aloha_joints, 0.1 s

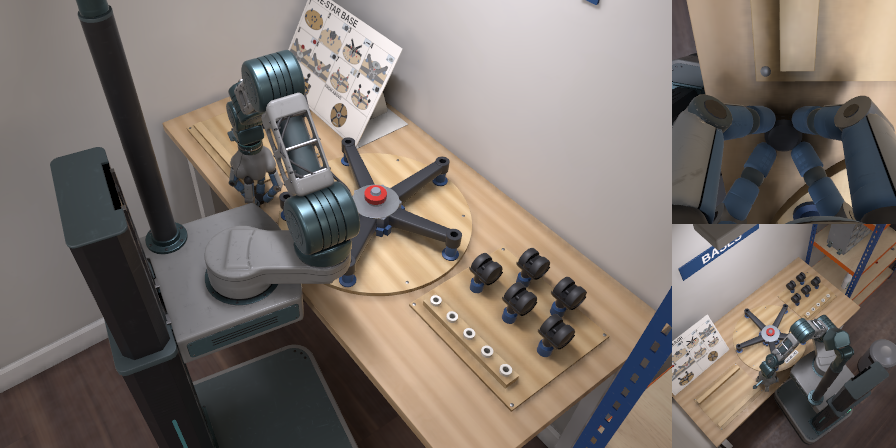R joints 24 -117 37 105 0 38 127, 191 322 11, 0 0 -100, 83 -56 0, 27, tips 0 -24 157, 23 0 157, 0 23 157, -23 0 157. Torso joints 586. Base. Camera -83 -820 1130, 27 63 -73, 91 -41 -1
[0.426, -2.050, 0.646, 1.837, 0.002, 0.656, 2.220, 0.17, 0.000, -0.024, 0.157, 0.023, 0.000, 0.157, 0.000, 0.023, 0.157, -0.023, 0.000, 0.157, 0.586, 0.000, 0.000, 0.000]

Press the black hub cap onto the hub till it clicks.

[0.426, -2.050, 0.633, 1.839, 0.002, 0.668, 2.220, 0.08, 0.000, -0.017, 0.154, 0.012, 0.000, 0.152, 0.000, 0.011, 0.152, -0.013, 0.000, 0.152, 0.586, 0.000, 0.000, 0.000]
